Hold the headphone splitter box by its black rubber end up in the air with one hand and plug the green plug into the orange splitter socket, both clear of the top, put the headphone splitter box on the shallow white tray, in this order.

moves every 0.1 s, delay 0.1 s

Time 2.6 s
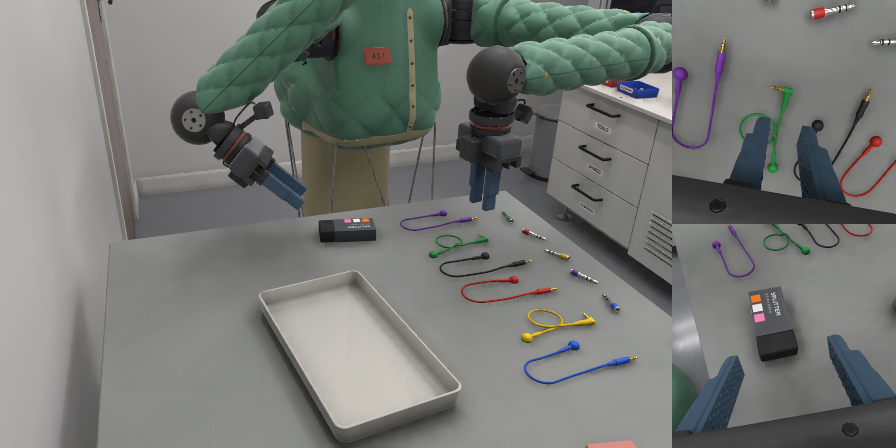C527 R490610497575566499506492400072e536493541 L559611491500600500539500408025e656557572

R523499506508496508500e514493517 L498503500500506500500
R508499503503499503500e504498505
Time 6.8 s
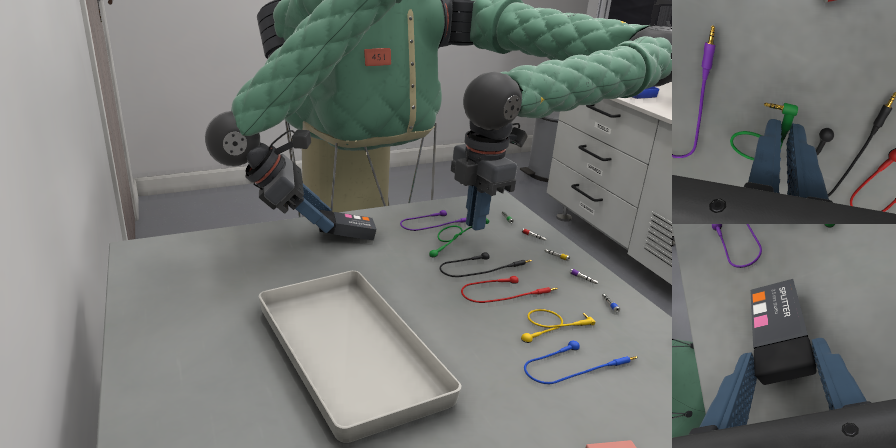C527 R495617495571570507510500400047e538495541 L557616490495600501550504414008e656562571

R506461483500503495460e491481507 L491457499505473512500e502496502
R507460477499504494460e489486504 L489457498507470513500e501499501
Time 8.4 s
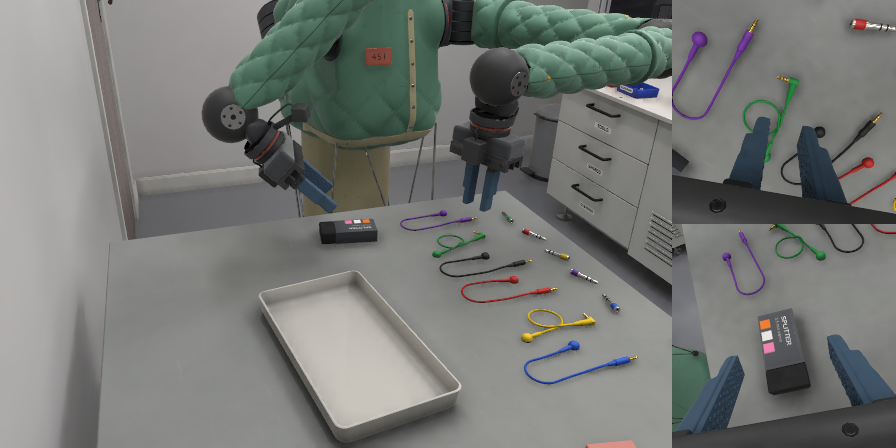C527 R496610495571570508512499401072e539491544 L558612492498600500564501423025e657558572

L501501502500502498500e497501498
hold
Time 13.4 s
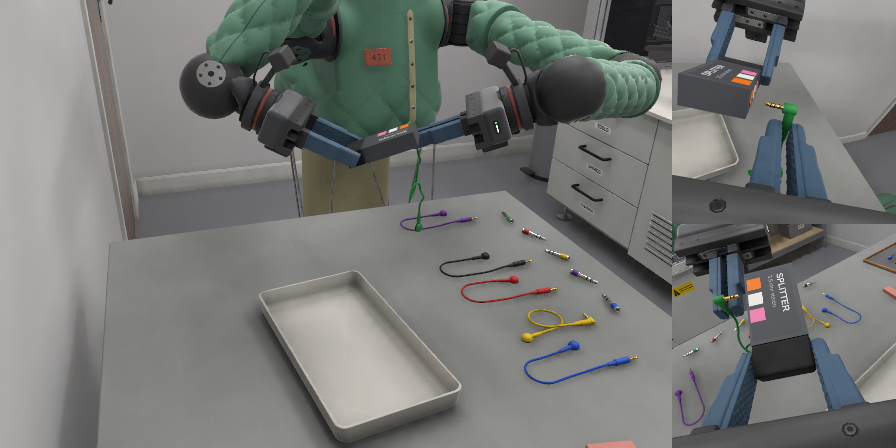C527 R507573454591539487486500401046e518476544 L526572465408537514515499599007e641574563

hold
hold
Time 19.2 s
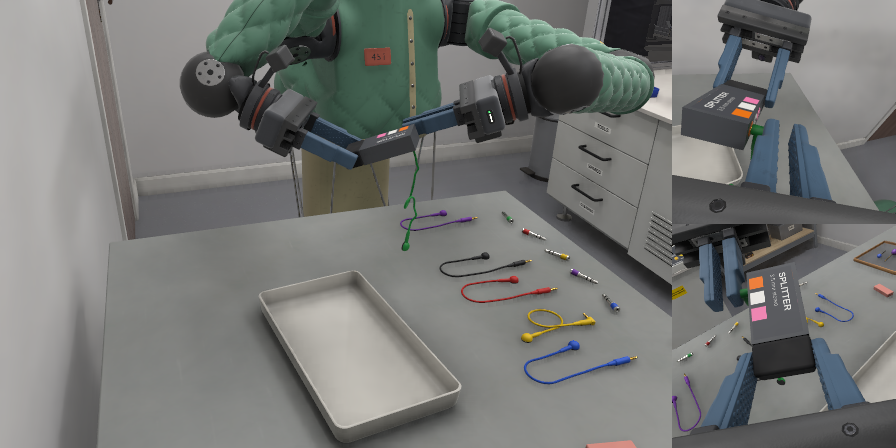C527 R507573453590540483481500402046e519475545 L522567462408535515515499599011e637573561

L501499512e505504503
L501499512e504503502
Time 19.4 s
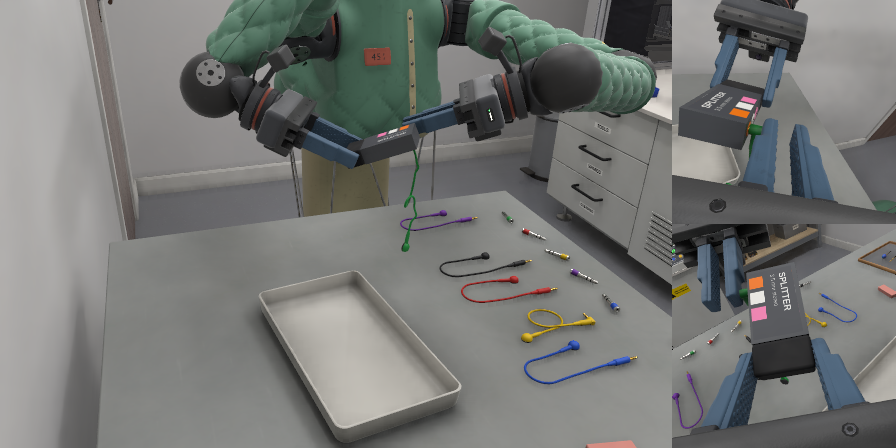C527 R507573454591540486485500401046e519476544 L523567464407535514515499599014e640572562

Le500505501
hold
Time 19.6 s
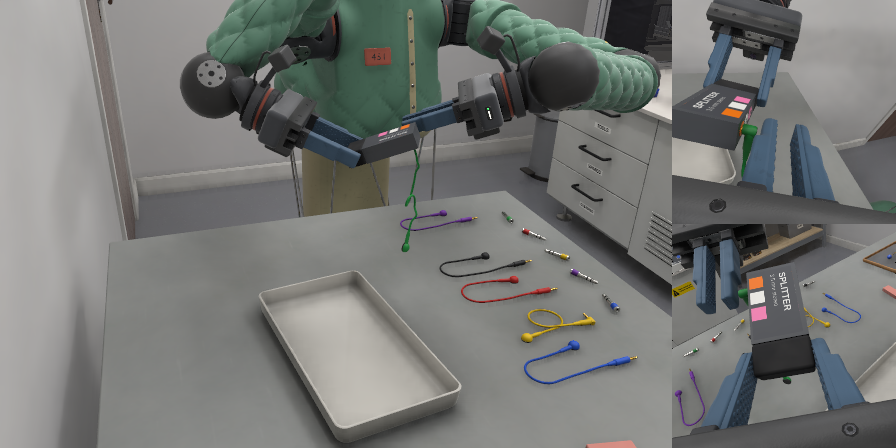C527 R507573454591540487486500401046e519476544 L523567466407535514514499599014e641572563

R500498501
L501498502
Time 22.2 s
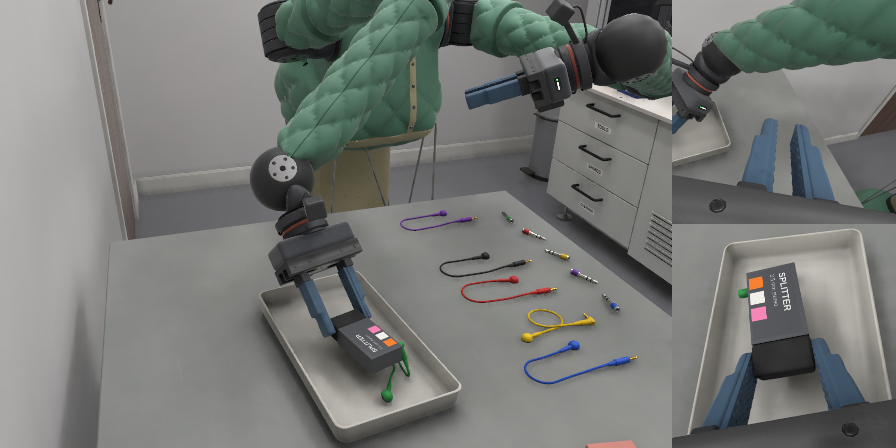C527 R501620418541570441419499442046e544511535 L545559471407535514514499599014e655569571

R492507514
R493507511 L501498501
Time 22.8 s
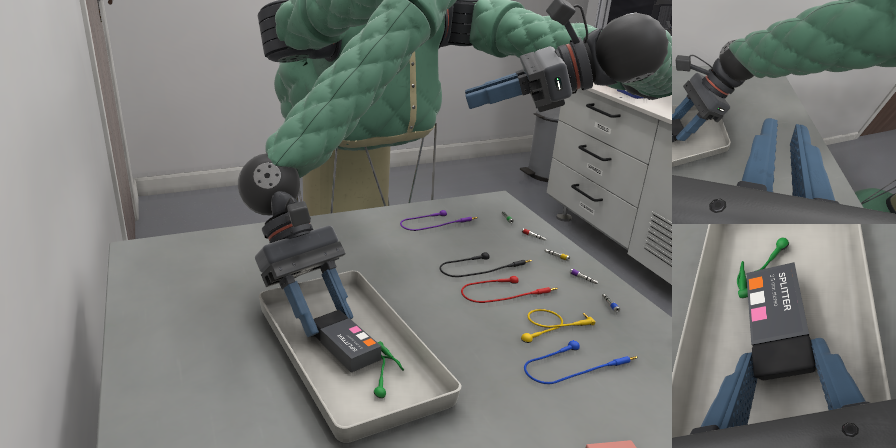C527 R497625424541570442419499442046e544513535 L545559471407535514514499599014e655569571

L500499501
hold
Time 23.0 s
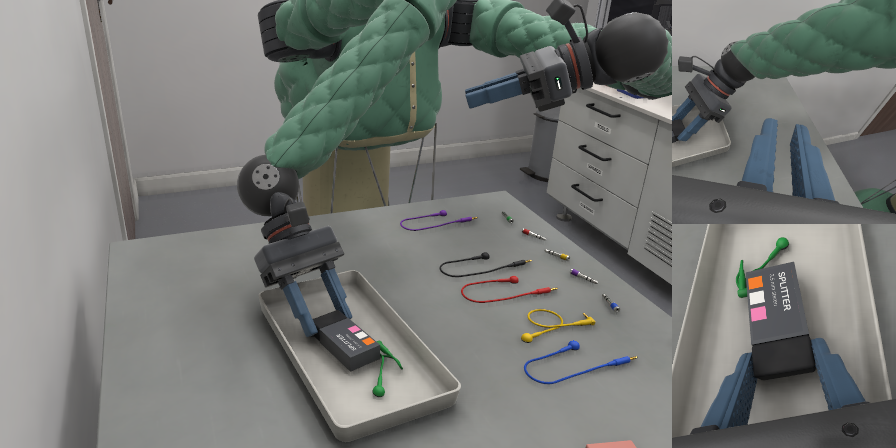C527 R497625425541570442419499442046e544513534 L545559471407535514514499599014e655569571

hold
hold
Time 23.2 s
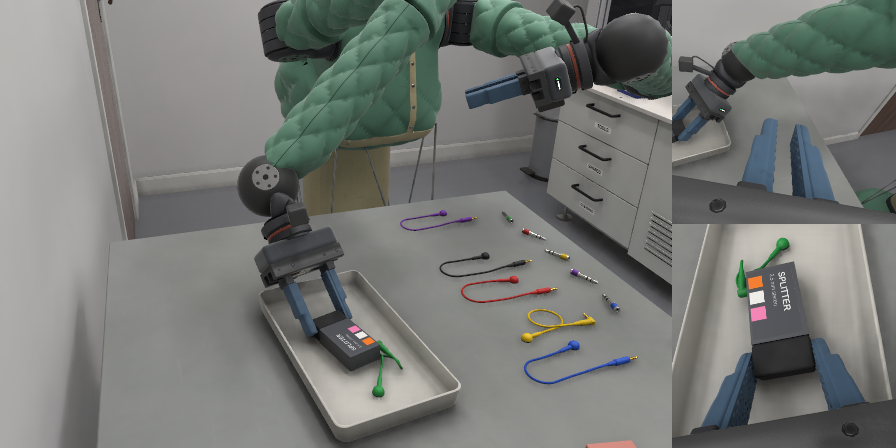C527 R497625425541570441418499442046e544513534 L545559471407535514514499599014e655570571

hold
hold
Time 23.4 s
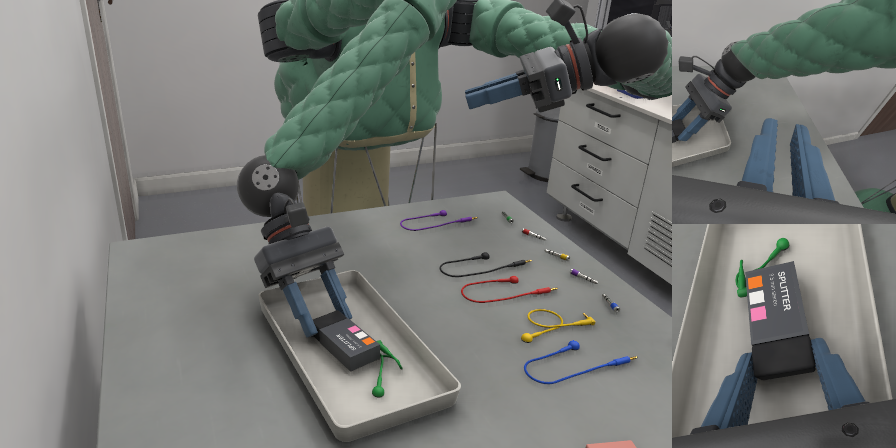C527 R497625425541570442418499442046e544513534 L545559471407535514514499599014e655570571

hold
hold
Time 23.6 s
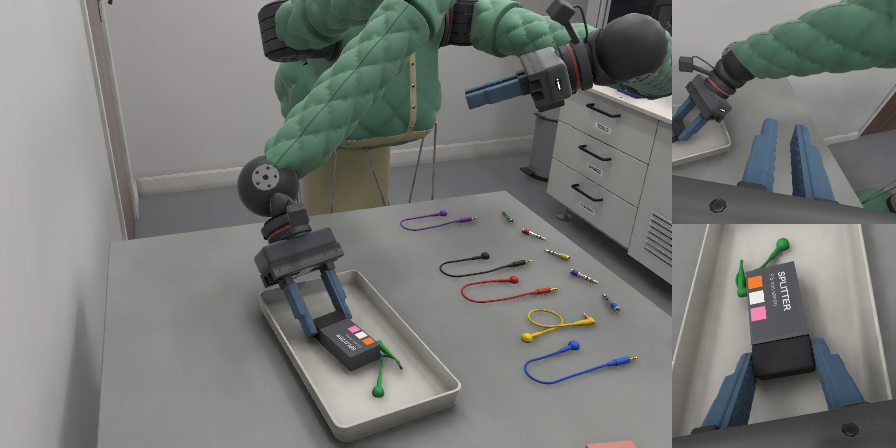C527 R497625425541570442418499442046e544513534 L545559471407535514514499599014e655570571

R499497502
R498494504
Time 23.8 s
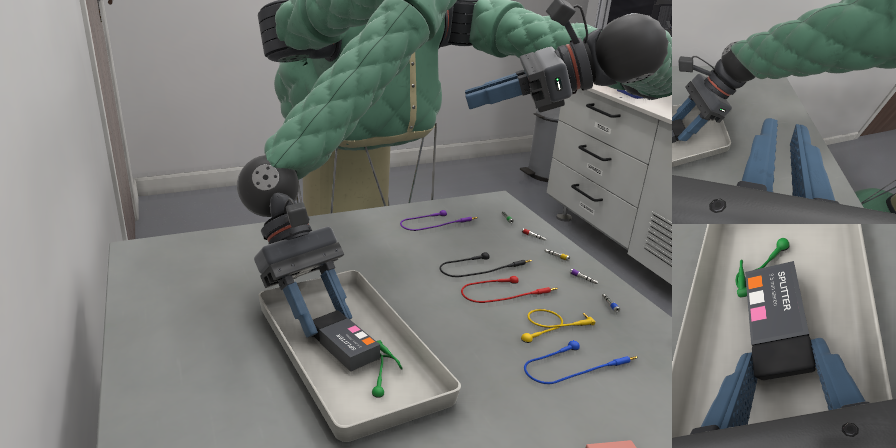C527 R497625425541570442418499442046e544513534 L545559471407535514514499599014e655570571

R496493508
R494493513
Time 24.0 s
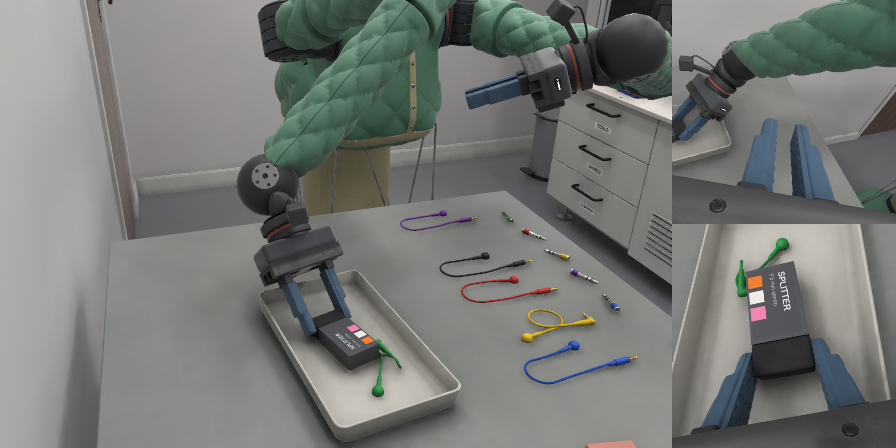C527 R497624425541571442419499442046e544512535 L545559470407535514514499599014e655570571

R492497517e498501498
R491500518e496502496 L500498502
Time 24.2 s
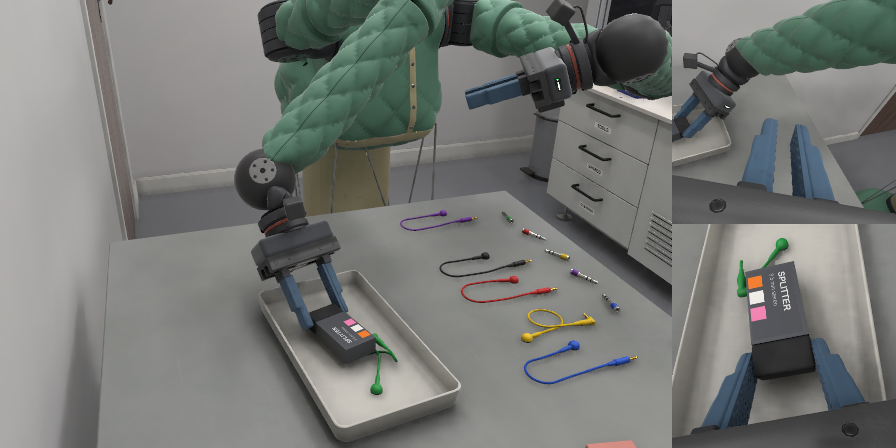C527 R495623428541571442419499442046e544511536 L545559471407535514514499599014e655570571

R493501514
R495502509
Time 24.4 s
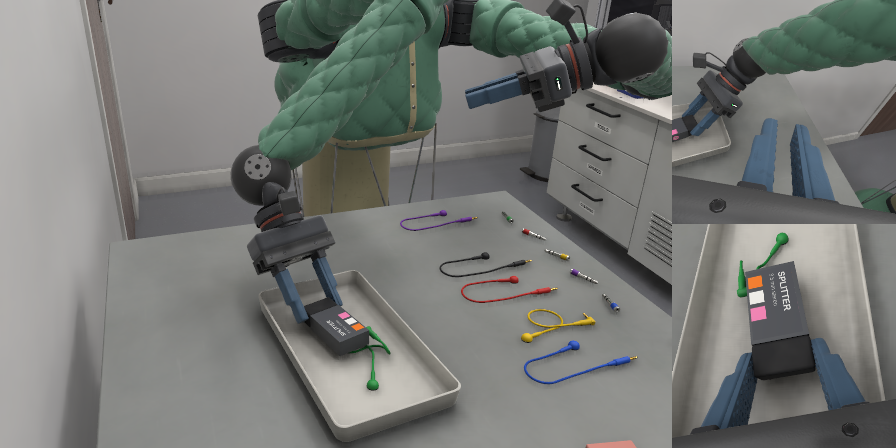C527 R493624432541571442419499442046e544510536 L545559471407535514514499599014e655570571

R498502504
R499502502
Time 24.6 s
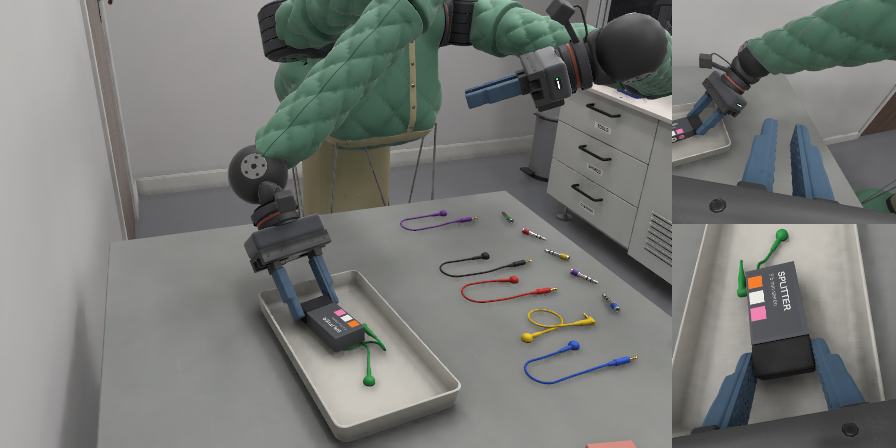C527 R492624433541571442419499442046e544510536 L545559471407535514514499599014e655570571

hold
hold
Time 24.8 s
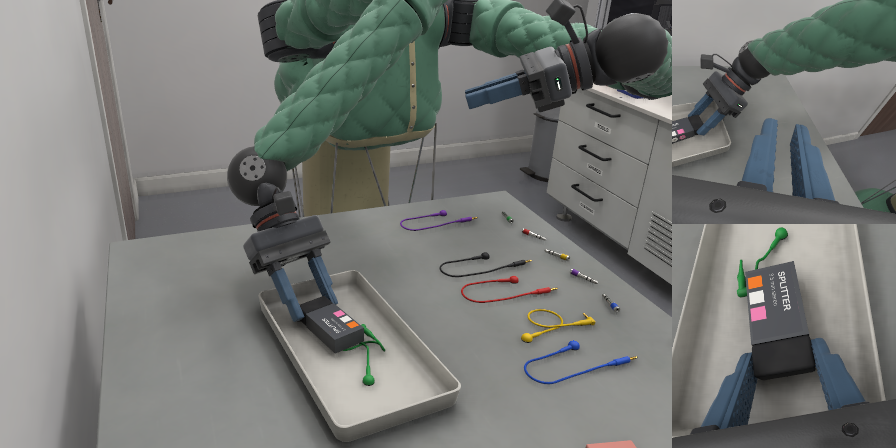C527 R492625433541570442419499442046e544511535 L545559471407535514514499599014e655570571

hold
R500500501500500501518
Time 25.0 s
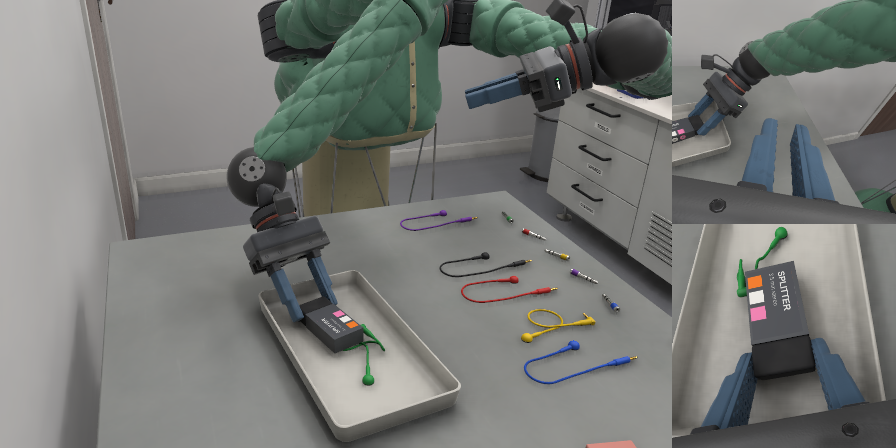C527 R492625433541570442419499442046e544511535 L545559471407535514514499599014e655570571

hold
R500500501501500500500
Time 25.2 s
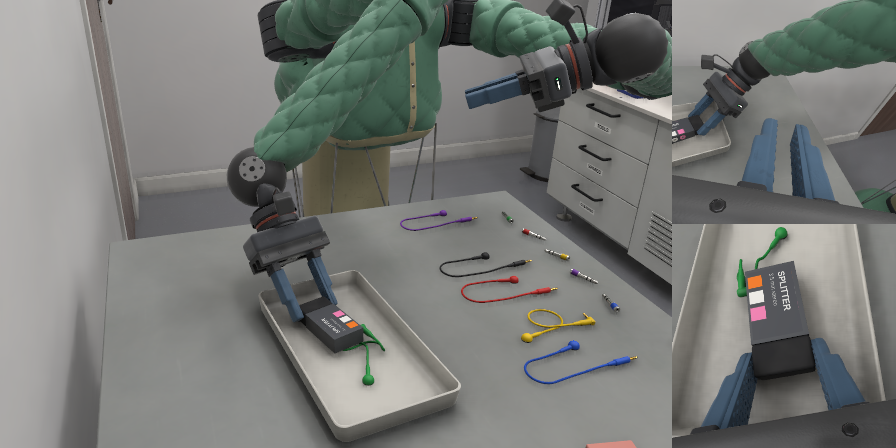C527 R492625433541570441419499442056e544511535 L545559471407535514514499599014e655570571

R500498501
R500490502
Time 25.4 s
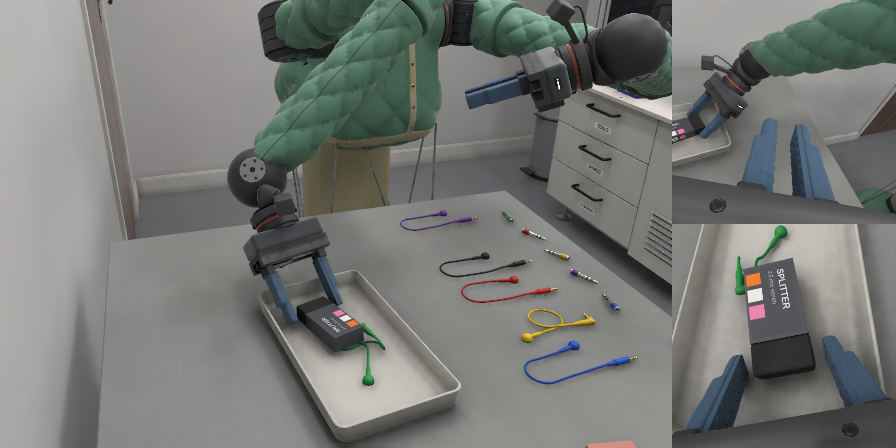C527 R492626433541570442419500442064e543511535 L545559471407535514514499599014e655570571

R499476504
R496462507
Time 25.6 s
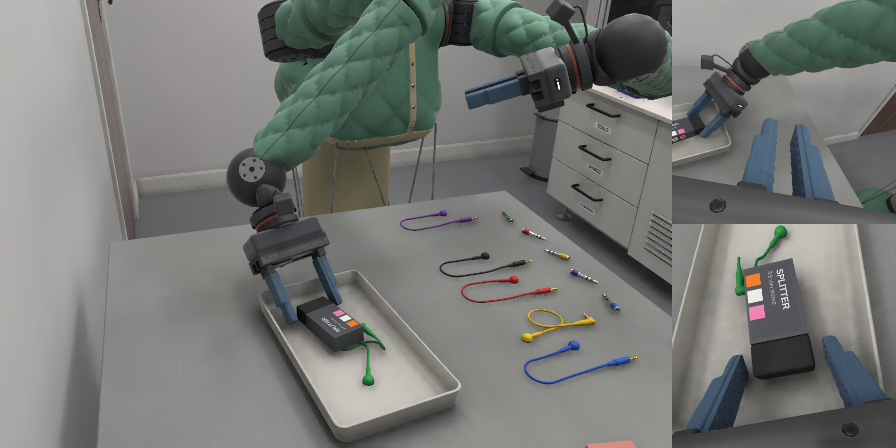C527 R492623433541570442419500442064e544508537 L545559470407535514514499599014e655570571

R494453511
R493454513e499478513
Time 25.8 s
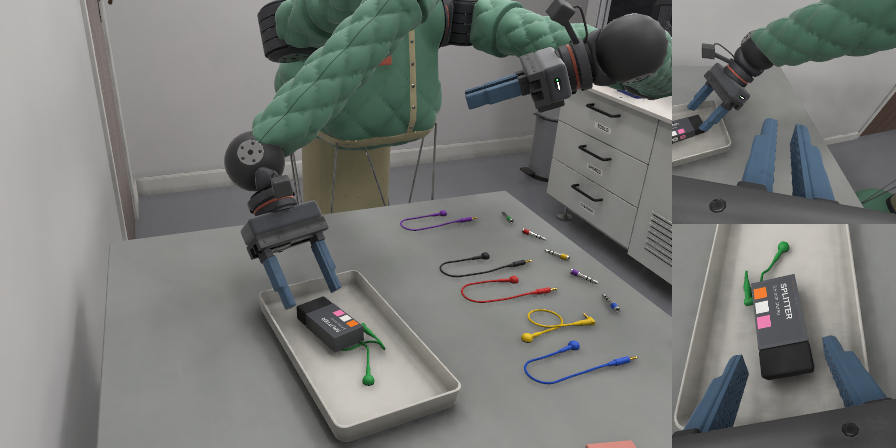C527 R491617434541570442418500442064e544505539 L545559471407535514514499599014e655570571

R492462512e497482510
R494476509
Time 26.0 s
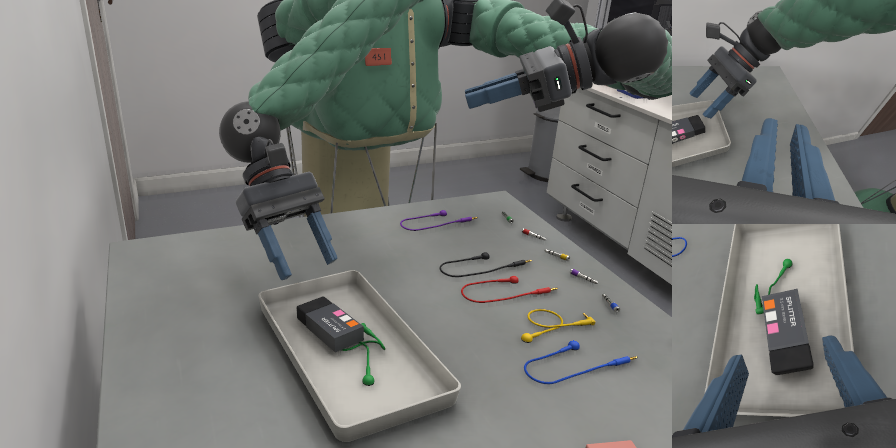C527 R490607437541570442419499442064e544499543 L545559471407535514514499599014e655570571

R497489504
hold
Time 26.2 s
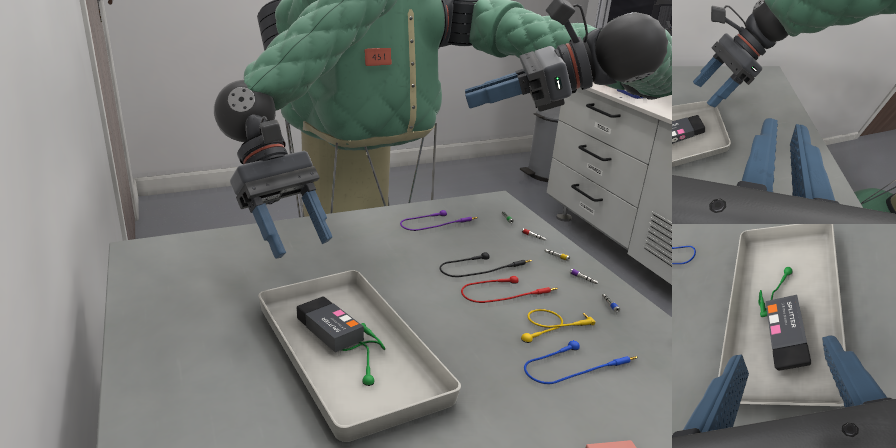C527 R488601439541570442419499442064e544495545 L545559471407535514514499599014e655570571

hold
hold
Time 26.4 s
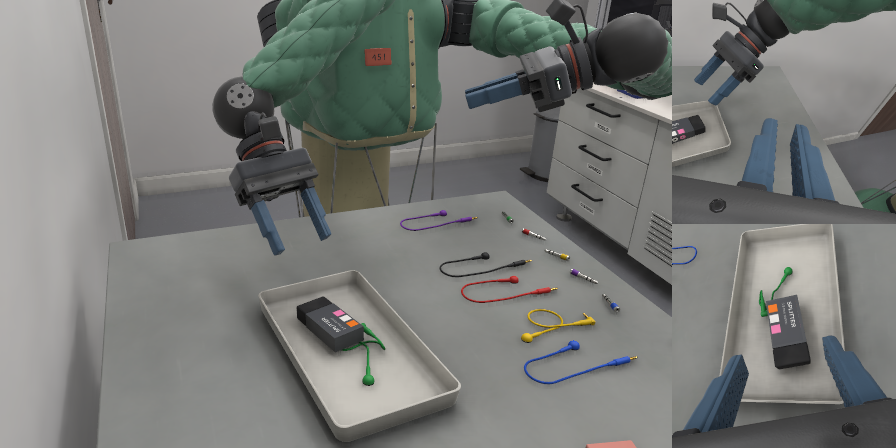C527 R488601439541570442419500442064e544495545 L545559471407535514514499599014e655570571

R500497502
hold
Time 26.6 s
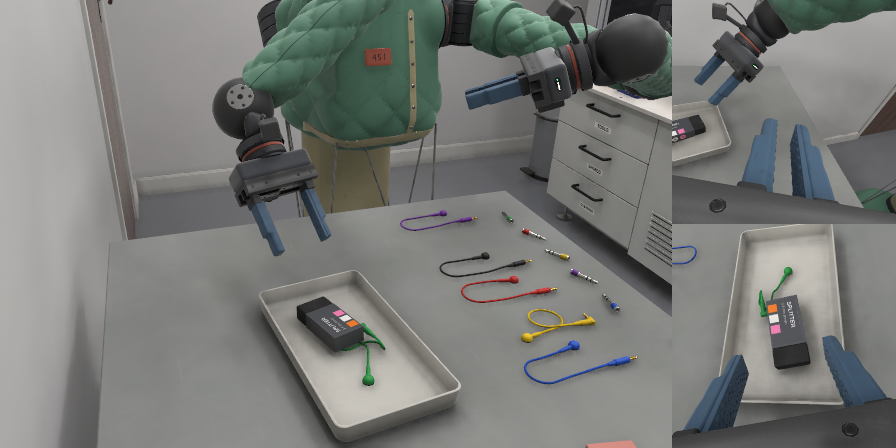C527 R488601439541570442419500442064e544495545 L545559471407535514514499599014e655570571

hold
hold
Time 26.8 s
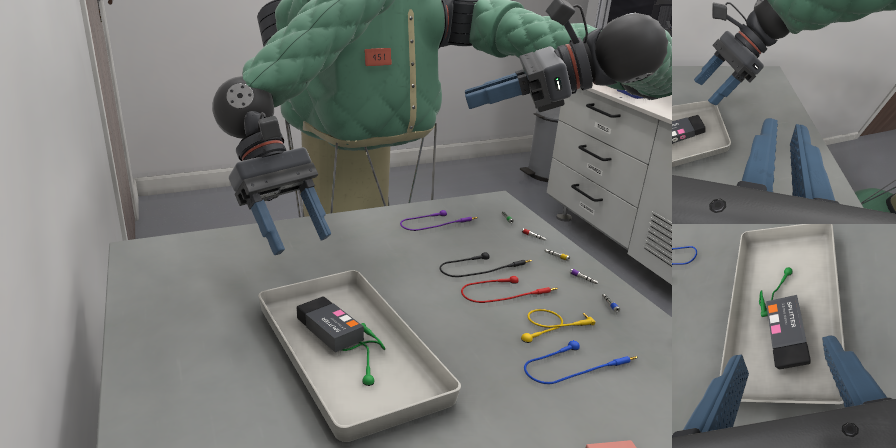C527 R488601439541570442419500442064e544495545 L545559471407535514514499599014e655570571

hold
hold
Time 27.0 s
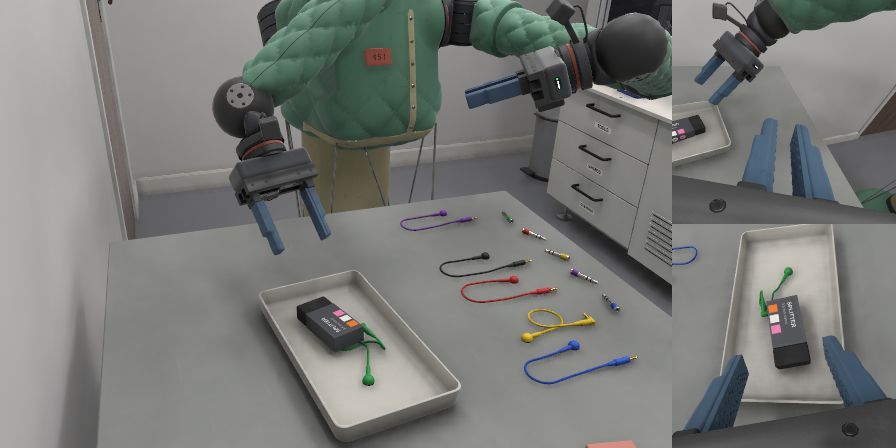C527 R488601439541570442419500442064e544495545 L545559471407535514514499599014e655570571

hold
hold
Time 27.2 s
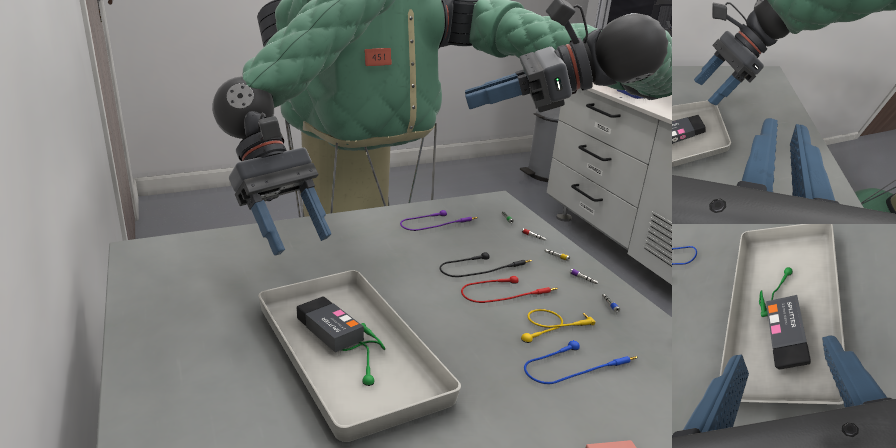C527 R488601439541570442419500442064e544495545 L545559471407535514514499599014e655570571

hold
hold
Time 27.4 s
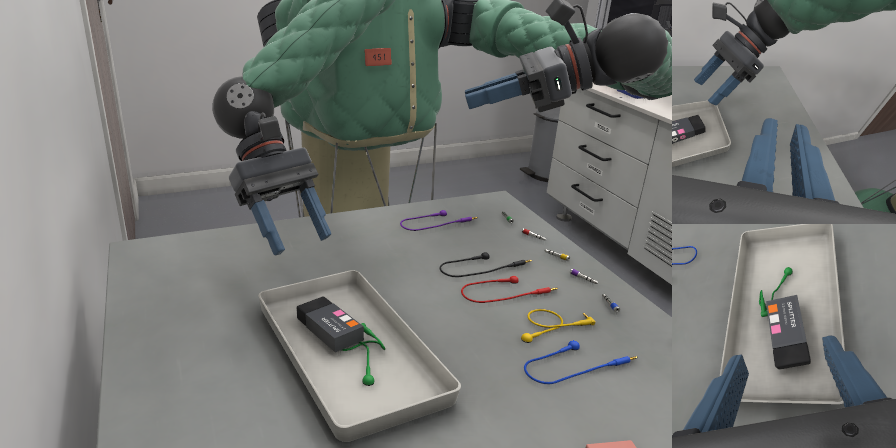C527 R488601439541570442419500442064e544495545 L545559471407535514514499599014e655570571

done
